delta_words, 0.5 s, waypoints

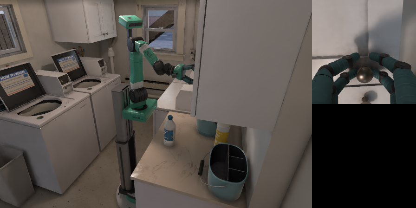R 243 352 1043, 89 5 -46, -4 100 2, 17, tips 18 -15 147, 18 18 146, -18 20 147, -18 -20 146. Camera 909, 0 45 89, 100 1 0

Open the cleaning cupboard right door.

R left 11 away 2 tipaway 0 close 17t500510500i500491500m500502500r500502500
